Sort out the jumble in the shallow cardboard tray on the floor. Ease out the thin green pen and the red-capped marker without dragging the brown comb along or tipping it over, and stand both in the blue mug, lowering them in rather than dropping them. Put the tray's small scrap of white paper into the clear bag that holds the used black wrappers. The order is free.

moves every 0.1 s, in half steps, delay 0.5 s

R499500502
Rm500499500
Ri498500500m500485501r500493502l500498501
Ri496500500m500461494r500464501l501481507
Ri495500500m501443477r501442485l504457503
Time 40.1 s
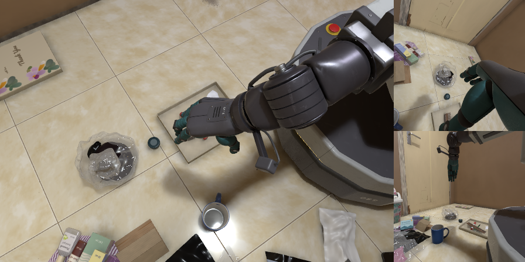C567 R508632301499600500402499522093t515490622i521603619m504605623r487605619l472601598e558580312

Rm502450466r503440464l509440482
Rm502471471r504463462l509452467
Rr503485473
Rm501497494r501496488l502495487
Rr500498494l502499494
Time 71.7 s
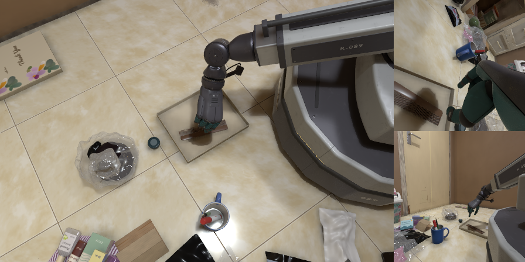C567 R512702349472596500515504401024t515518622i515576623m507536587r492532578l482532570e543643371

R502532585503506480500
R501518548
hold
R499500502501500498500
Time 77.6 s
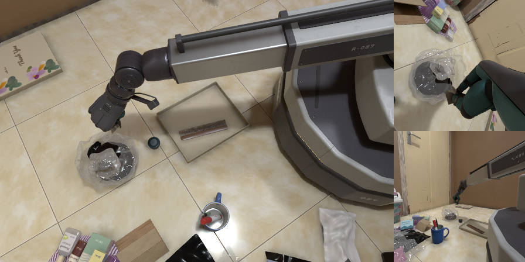C567 R442688338488595527432512428000t515542619i517555621m507532570r492529564l483531556e489632348

hold
hold
hold
hold
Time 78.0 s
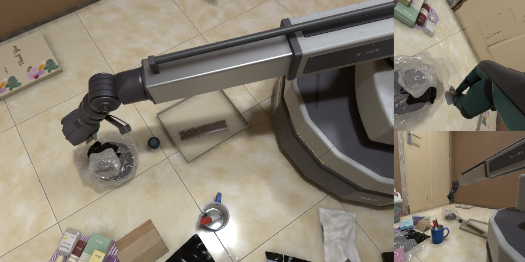C567 R427687329488594532421511439000t515542619i517555621m507532570r492529564l483531556e477632336

hold
R500500503
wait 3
R504534495
R507566491
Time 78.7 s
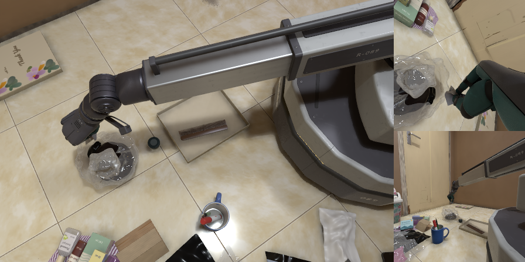C567 R427688329487594532421510439000t515542619i517555621m507532570r492529564l483531556e478632336

R506582492
R504580495
R501574498
R500566500
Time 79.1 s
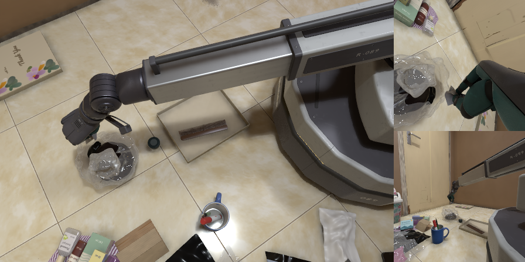C567 R427688329487594532421510439000t515542619i517555621m507532570r492529564l483531556e478632336

R500560500
R500552500t506533480i509461475
R502534501t504523488i506471485m500501504r499500502l501500503
Rt501503499i501494498m500502509r499501506l501499507
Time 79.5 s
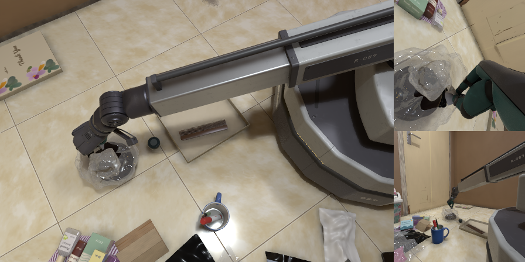C567 R428705328487594532421510439000t515542619i517555621m507532570r492529564l483531556e479646335

R500500500t500487502i498511502m500502513r500500509l499501509
Rt500485503i498514502m500502511r499502510l499502511
Rt500485503i498515502m500502508l499502508
Rt500493501i499506501r500501503l500500504
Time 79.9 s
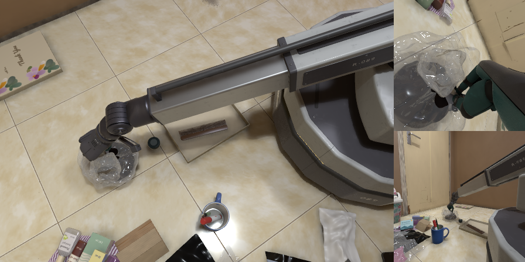C567 R428718328487594532421510439000t515542619i517555621m507532570r492529564l483531556e478658335

Rt500498500i500501500r500501501l500500502
Ri500499500l500500502
Ri500499500
hold
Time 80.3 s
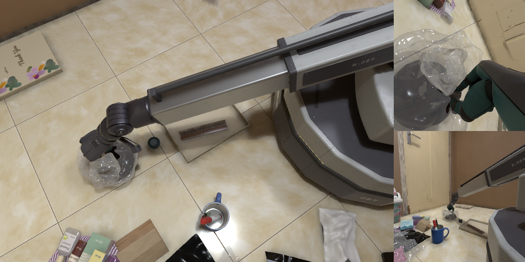C567 R428718328487594532421510439005t515530622i515566623m507535584r491530576l482532567e478659335

hold
hold
hold
hold
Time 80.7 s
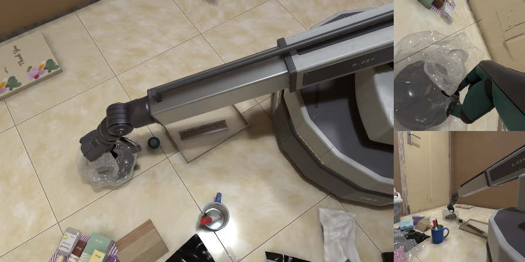C567 R428718328487594532421510439011t515527622i515569623m507536586r491532578l482532570e478659335

hold
R500452500
R501406498
R501386498
R500390500
R499388502
R500390500
R500390500
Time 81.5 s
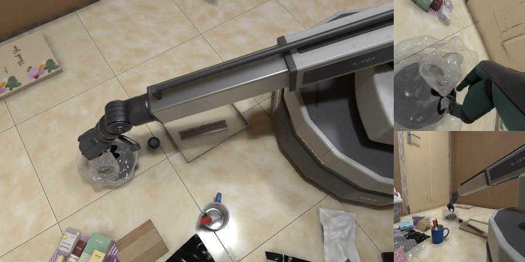C567 R428711328487594532421510439010t515527622i515568623m507536586r491532578l482532571e478656335

R500396500
R499434502
hold
R500498500
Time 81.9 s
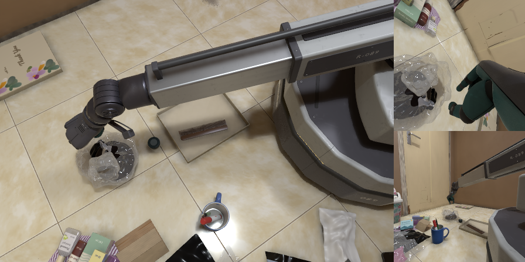C567 R428688328487594532421510439011t515526622i515568623m507536586r491532578l482532571e479635335

R500500500
hold
hold
hold
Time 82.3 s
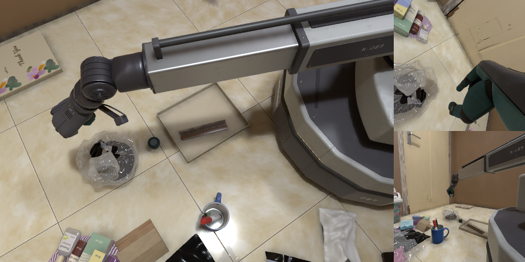C567 R428670328487594532421510439011t515526622i515568623m507536586r491532578l482532571e480618335

hold
hold
hold
hold
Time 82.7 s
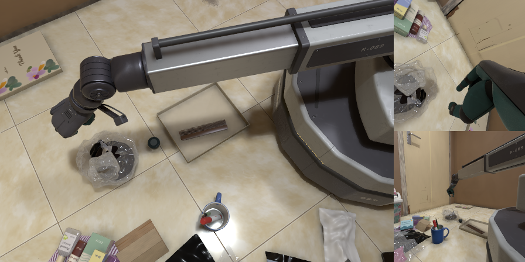C567 R428670328487594532421510439011t515526622i515568623m507536586r491532578l482532571e479617335

hold
hold
hold
hold
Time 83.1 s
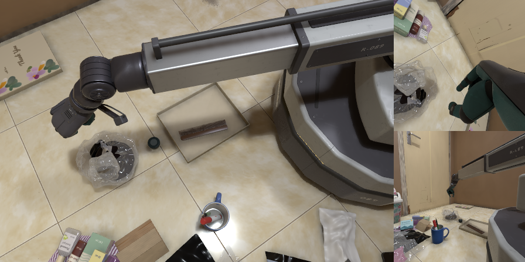C567 R428670328487594532421510439011t515526622i515568623m507536586r491532578l482532571e479617335

done
